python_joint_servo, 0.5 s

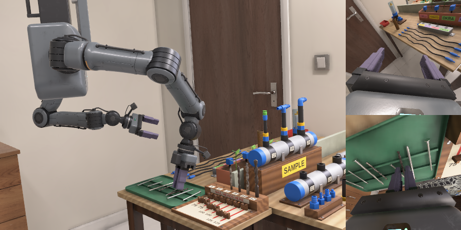R joints 82 30 -123 89 -69 6 -53, 384 -249 818, -32 -13 -94, 38 -93 0, 12. L joints -37 18 -29 134 35 -21 143, 375 181 957, 94 -1 -35, -19 -85 -50, 94. Torso joints 479. Base. Camera 143 -1583 1294, 18 97 -15, 98 -19 -7
right.servo_j([1.434, 0.524, -2.154, 1.550, -1.199, 0.107, -0.930])
right.gripper.move(0.012)
left.servo_j([-0.647, 0.322, -0.500, 2.334, 0.603, -0.361, 2.493])
left.gripper.move(0.094)
torso.move(0.479)
base.move(0.000, 0.000, 0.000)

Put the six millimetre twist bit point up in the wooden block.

right.servo_j([1.409, 0.509, -2.160, 1.514, -1.180, 0.101, -0.944])
right.gripper.move(0.001)
